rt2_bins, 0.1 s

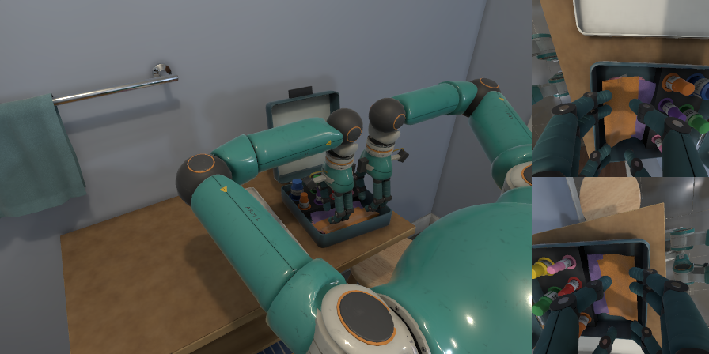R 406 -150 71, 10 -2 -100, -97 21 -10, 24, tips 0 -21 146, 12 20 147, -12 20 147. L 427 -49 71, 11 -3 -99, 97 -21 11, 24, tips 0 21 146, 12 -20 146, -12 -20 147. Camera -40 427 593, 71 -45 -54, -56 -83 -5

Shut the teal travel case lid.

0 128 128 128 128 128 128 206 128 128 128 128 128 128 128 128 128 128 128 129 128 128 128 206 128 128 128 128 128 128 128 128 128
